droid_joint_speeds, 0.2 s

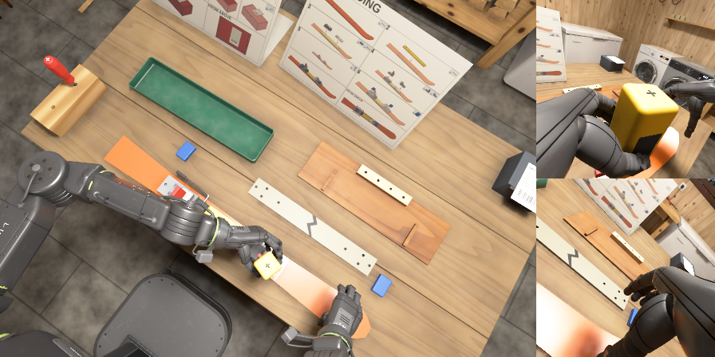R joints 121 77 -121 121 68 -59 50, 492 -321 152, 0 0 -100, 100 0 0, 74, tips 13 -4 105, 18 83 105, 3 83 106, -11 83 102, -23 81 89. L joints 78 22 -80 102 67 -34 83, 480 -156 198, -31 -77 -55, -93 37 0, 36, tips 16 -14 105, 18 -63 105, 4 -62 105, -10 -62 102, -23 -58 92. Torso joints 651. Base. Camera 474 -145 972, 20 12 -97, 58 -81 2

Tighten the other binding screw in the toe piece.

[0.00, 0.00, 0.00, 0.00, 0.00, 0.00, 0.00, 0.08, 0.000, 0.000, 0.000, 0.000, 0.000, 0.000, 0.000, 0.000, 0.000, 0.000, 0.000, 0.000, 0.000, 0.000, 0.000, -0.01, -0.01, 0.00, 0.00, -0.02, 0.00, 0.01, 0.74, 0.000, 0.000, 0.000, 0.000, 0.000, 0.000, 0.000, 0.000, 0.000, 0.000, 0.000, 0.000, 0.000, 0.000, 0.000, -0.001, 0.000, 0.000, 0.00]
